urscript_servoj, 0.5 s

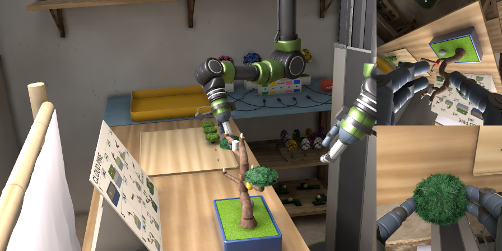R joints -7 -9 110 38 -93 126, 375 -109 158, -23 2 -97, -32 -95 6, 59, tips 0 -37 145, 12 39 146, -12 40 147. L joints 47 4 119 32 -104 -164, 398 381 305, 3 -64 -77, 79 48 -38, 26, tips 0 22 145, 12 -21 147, -12 -21 146. Torso joints 722. Base. Camera 1070 1118 734, -38 -86 -34, -90 43 -6
servoj([-0.1232, -0.1508, 1.9232, 0.6639, -1.6201, 2.1954]) # right
rq_move(135) # right
set_thumb([0.000, -0.037, 0.145]) # right
set_index([0.012, 0.039, 0.146]) # right
set_middle([-0.012, 0.040, 0.147]) # right
servoj([0.8119, 0.0620, 2.0742, 0.5512, -1.8203, -2.8631]) # left
rq_move(203) # left
set_thumb([0.000, 0.022, 0.145]) # left
set_index([0.012, -0.021, 0.147]) # left
set_middle([-0.012, -0.021, 0.146]) # left
set_torso([0.722])
set_base([0.000, 0.000, 0.0000])

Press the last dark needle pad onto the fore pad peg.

servoj([-0.5321, -0.0771, 1.9572, 0.5028, -1.3892, 2.5253]) # right
rq_move(164) # right
set_thumb([0.000, -0.005, 0.135]) # right
set_index([0.012, 0.013, 0.140]) # right
set_middle([-0.012, 0.012, 0.141]) # right
rq_move(204) # left
set_thumb([0.000, 0.022, 0.146]) # left
set_base([0.000, 0.000, 0.0002])
